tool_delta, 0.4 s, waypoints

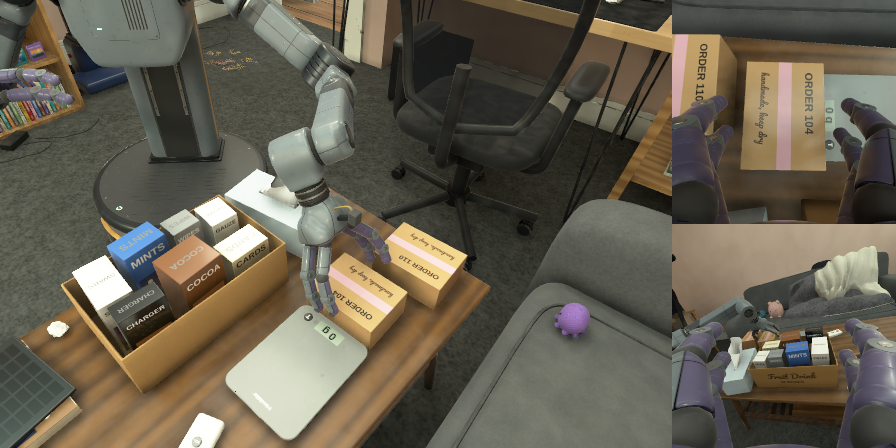R -552 412 683, 86 7 -51, -51 22 -83, 151, tips 22 -87 176, 22 87 176, -22 87 176, -22 -87 176. L 45 666 534, 40 85 -34, -65 0 -76, 144, tips 22 82 176, 22 -82 176, -22 -81 176, -22 81 176. Camera 755, 1 70 72, 100 -2 0

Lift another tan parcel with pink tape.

R500500500 L489500535500500500499t500500500i500501500m500500500r500501500
